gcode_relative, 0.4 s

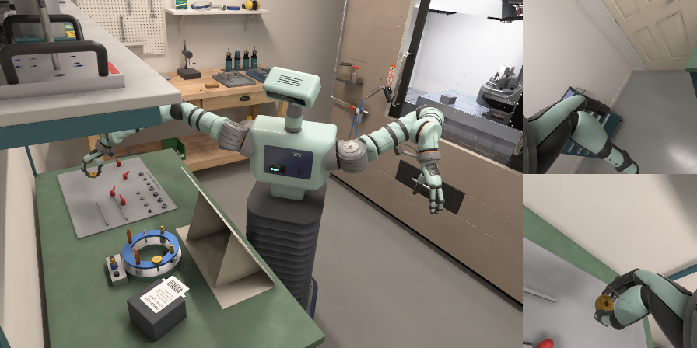R 225 -782 113, 0 -1 -100, 43 -90 1, 22, tips 13 23 104, 20 57 105, 5 57 105. L 329 447 304, 0 0 -100, -91 -42 0, 81, tips 13 10 103, 18 -89 104, 3 -90 105. Base. Camera 1303 157 882, -85 -18 -50, -24 97 5

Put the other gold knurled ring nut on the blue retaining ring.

T1 G91 G1 X50.0 Y78.0 Z3.5 A0.3 B0.0 C14.9 S7.3
T2 G91 G1 X0.0 Y0.4 Z-0.1
